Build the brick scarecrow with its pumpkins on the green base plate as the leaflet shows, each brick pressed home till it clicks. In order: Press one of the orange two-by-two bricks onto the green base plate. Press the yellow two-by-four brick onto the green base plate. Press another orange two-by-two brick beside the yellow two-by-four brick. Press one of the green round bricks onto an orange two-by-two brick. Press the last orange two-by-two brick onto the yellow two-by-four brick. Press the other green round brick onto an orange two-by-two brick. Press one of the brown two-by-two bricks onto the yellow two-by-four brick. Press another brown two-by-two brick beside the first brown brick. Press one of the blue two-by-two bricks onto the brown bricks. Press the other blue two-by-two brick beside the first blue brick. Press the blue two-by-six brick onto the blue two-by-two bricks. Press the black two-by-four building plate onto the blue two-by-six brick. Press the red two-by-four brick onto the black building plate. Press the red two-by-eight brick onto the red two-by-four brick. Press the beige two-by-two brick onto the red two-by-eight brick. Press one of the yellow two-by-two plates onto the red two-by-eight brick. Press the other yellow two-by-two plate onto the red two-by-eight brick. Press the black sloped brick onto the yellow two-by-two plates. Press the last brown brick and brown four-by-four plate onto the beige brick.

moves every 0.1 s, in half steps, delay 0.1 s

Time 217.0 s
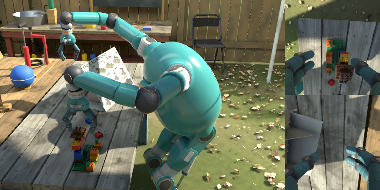C525 R392651699500600500400500508054t500464646i512535647m488534646e453604739 L438665524504600500401504509074t500546646i512456647m488455646e505620498

hold
L500500500
hold
hold
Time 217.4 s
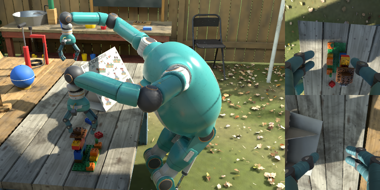C525 R392652699500600500400500508054t500464646i512535647m488534646e453604739 L438665523504600499400504509074t500546646i512456647m488455646e505620498

hold
hold
hold
hold
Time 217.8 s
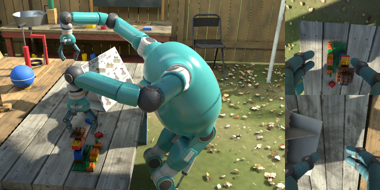C525 R392652699500600500400500508054t500464646i512535647m488534646e453604739 L438665523504600499400504509074t500546646i512456647m488455646e505620498

hold
hold
hold
hold
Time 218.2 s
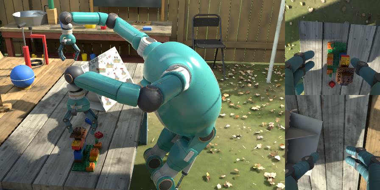C525 R392652699500600500400500508054t500464646i512535647m488534646e453604739 L438665523504600499400504509074t500546646i512456647m488455646e505620498

done
